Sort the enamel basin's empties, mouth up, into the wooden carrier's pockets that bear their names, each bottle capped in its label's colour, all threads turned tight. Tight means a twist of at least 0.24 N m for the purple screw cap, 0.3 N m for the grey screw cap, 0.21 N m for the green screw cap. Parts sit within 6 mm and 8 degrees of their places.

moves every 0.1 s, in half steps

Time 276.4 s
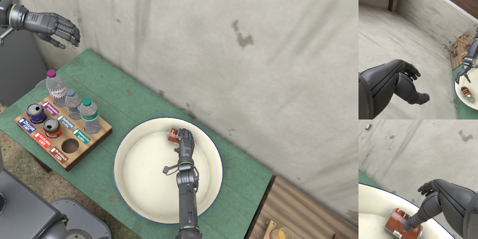C559 R546745363486572568518435574080t512493604i518585605m503585606r489586602l477585587e538705246 L445642386561579511421558521045t513490604i517431605m503432605r490432602l477430592e343667377

R575592514491512517500
R546580528
R522554528
hold
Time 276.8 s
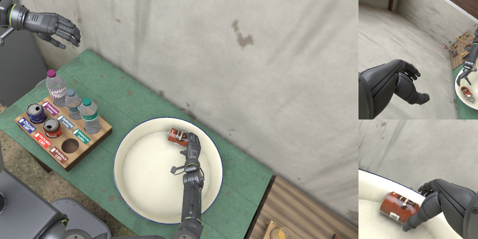C559 R554756366484573566525438575080t512493604i518585605m503585606r489586602l477585587e538707255 L445642386561579511421558521045t513490604i517431605m503432605r490432602l477430592e344667377

hold
hold
hold
hold
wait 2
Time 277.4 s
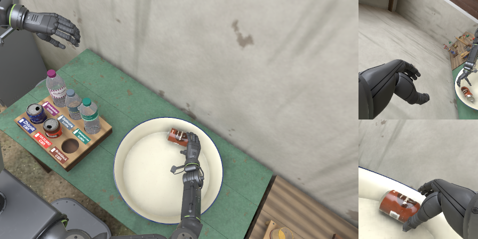C559 R554757367485574566525438575080t512493604i518585605m503585606r489586602l477585587e538708256 L445642386561579510421558521045t513490604i517431605m503432605r490432602l477430592e343667377

R496498499
R496500501
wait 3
R498498498
hold
hold
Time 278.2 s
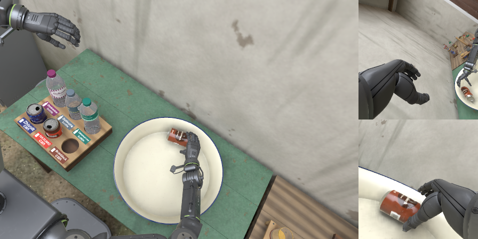C559 R554757367485574566525438575080t512493604i518585605m503585606r489586602l477585587e538708256 L445642386561579511421558521045t513490604i517431605m503432605r490432602l477430592e343667377

R500518510498502500500
R503536523
R505550533
R506552537500502498500
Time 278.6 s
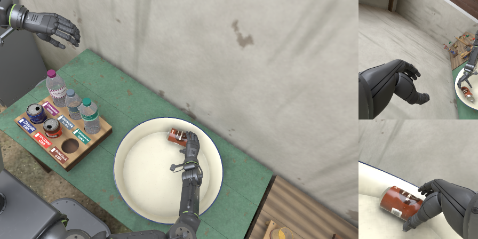C559 R554762370485574566525439575080t512493604i518585605m503585606r489586602l477585587e537711260 L445642386561579511421558521045t513490604i517431605m503432605r490432602l477430592e343667377

R507546533
R506538527
R505526517
R502520511t499503500i500496500m500498500r500497500
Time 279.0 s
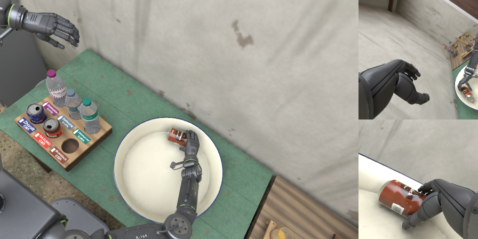C559 R556767374486574566526439575078t515495605i518585605m503585606r489586602l477585587e534714267 L445642385561579511421558521045t513490604i517431605m503432605r490432602l477430592e344667377

R503520509t498504500i500494500m500496500r500494500l500498501
Ri500495500m500496500 L506502503500500500500
Rt496501499i500495500m500496500r500494500l500498501
Rt496500499i500495500m500496500r500494500
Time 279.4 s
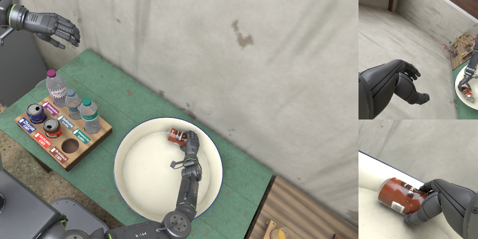C559 R556768375486575565526439575063t517504605i518579605m503580606r489579602l477583588e534714269 L445642386561579511421558521045t513490604i517431605m503432605r490432602l477430592e344667377

Rt496495499i500499500m500496500r500494500l500499501
Rm500496499r500494500
Rm500495500r500495500l500497501
Rt496502500i500496501m500501500r500499500l500494503
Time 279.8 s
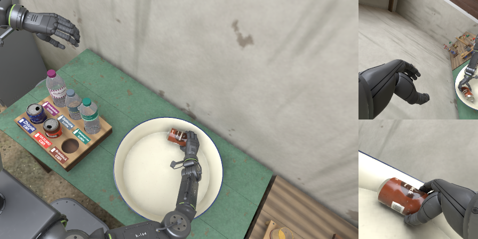C559 R556768375486574565526439575062t516504605i518578605m503577605r489574602l477579590e534714270 L445642386561579511421558521045t513490604i517431605m503432605r490432602l477430592e344667377

Rt497508500i500494501m500500501l500493502
Rt497512500i500492501m500498500r501499500l500496501
Rm500496500
Ri500491500
R500504500500500500500r500497500
hold
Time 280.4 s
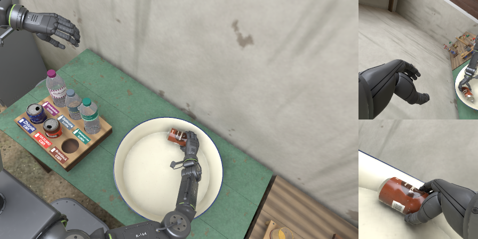C559 R556768375486574566526439575059t516506605i518578605m503578606r489575602l477574592e533715270 L445642386561579511421558521045t513490604i517431605m503432605r490432602l477430592e344667377

hold
hold
hold
R498470498
R498434498
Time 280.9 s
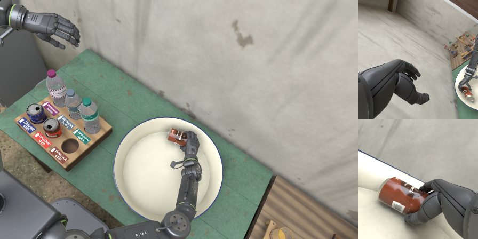C559 R556768375486575565526439575059t516506605i518577605m503578606r489575602l477574592e534714269 L445642386561579511421558521045t513490604i517431605m503432605r490432602l477430592e344667377

R488394496505496495500
R473376490508492489500t500512499i499494500
R446384483513484480500
R425402478519478473500 L496498497
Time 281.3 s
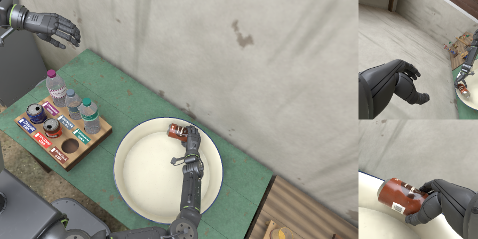C559 R553752375487573567521436574059t514505605i517577605m503577606r489575602l477574592e537707262 L445642386561579511421558521045t513490604i517431605m503432605r490432602l477430592e343667377

R409426475521472467500t501512500
R403440475524470465500
R401450474524468463500
R399456474524468463500
